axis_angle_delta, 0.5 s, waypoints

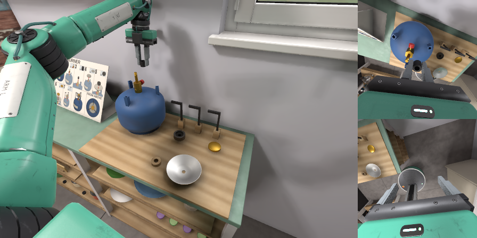R 488 -208 435, 0 0 -100, 0 -100 0, 110. L 665 504 331, -10 0 -100, 22 -97 -2, 23. Base. Head 29 38. Camera 131 42 572, 69 38 -62, 48 -88 0

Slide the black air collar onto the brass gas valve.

right position: 0.0 0.0 0.0; rotation: -0.18 -0.98 0.11 0.1
left position: -0.7 2.5 -0.1; rotation: 0.34 0.36 0.87 1.0; gripper: 0.0
base: 0.0 0.0 0.0
